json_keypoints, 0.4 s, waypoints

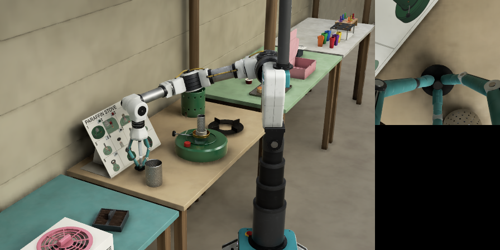R 629 47 42, 0 0 -100, -97 26 0, 11, tips 0 -12 199, 11 6 200, -10 6 200. Base. Camera 224 2325 1288, 7 -91 -41, -100 -7 -1
{"arm": {"points": [628.9, 47.0, 162.4, 643.9, 42.6, 42.4, 614.0, 50.6, 42.4], "thumb": [0.0, -12.0, 199.0], "index": [10.8, 5.8, 199.5], "middle": [-9.9, 5.8, 199.7]}, "base": [0.0, 0.0, 0.000]}

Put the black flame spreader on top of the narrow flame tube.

{"arm": {"points": [575.5, -1.4, 238.6, 585.1, -4.4, 118.7, 565.8, 0.8, 118.6], "thumb": [0.0, -1.8, 195.7], "index": [-4.1, -2.2, 193.6], "middle": [4.3, -2.2, 193.5]}, "base": [0.1, -0.1, 0.000]}
